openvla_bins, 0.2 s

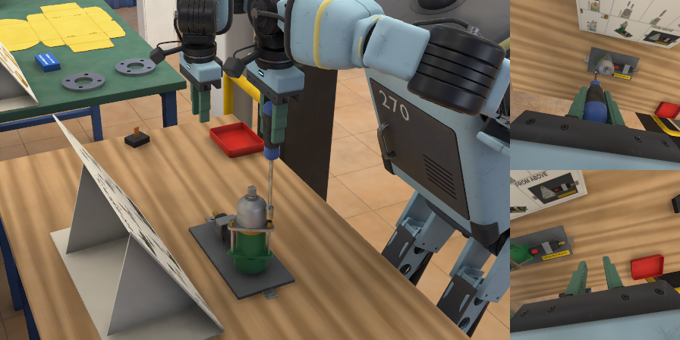R -113 -120 1435, -2 86 52, -44 -47 76, 30. L 29 -66 1146, -3 86 51, -44 -47 77, 29. Base. Camera 849, 2 -86 -51

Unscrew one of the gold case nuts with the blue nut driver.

128 128 128 128 128 128 69 128 128 129 126 202 174 0 128 128 128
